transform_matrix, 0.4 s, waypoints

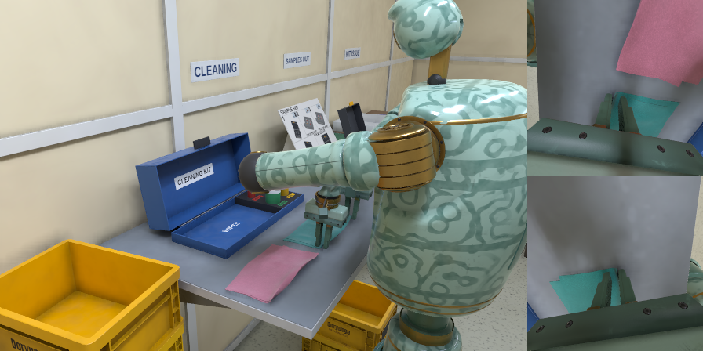R 311 -288 14, 5 1 -100, -100 -5 -5, 14. L 310 -57 14, 6 0 -100, 100 5 6, 13. Base. Camera -111 943 587, 50 -80 -32, -85 -53 0
right matrix: 0.053 -0.997 0.049 0.311 -0.999 -0.053 0.007 -0.288 -0.005 -0.049 -0.999 0.014; gripper: 0.014
left matrix: -0.052 0.997 0.061 0.310 0.999 0.051 0.003 -0.057 -0.001 0.061 -0.998 0.014; gripper: 0.013
base: 0.000 0.000 0.000

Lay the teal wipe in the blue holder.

right matrix: 0.052 -0.998 0.046 0.319 -0.999 -0.051 0.007 -0.285 -0.005 -0.046 -0.999 0.013; gripper: 0.003
left matrix: -0.051 0.997 0.059 0.318 0.999 0.052 -0.005 -0.059 -0.008 0.059 -0.998 0.013; gripper: 0.003
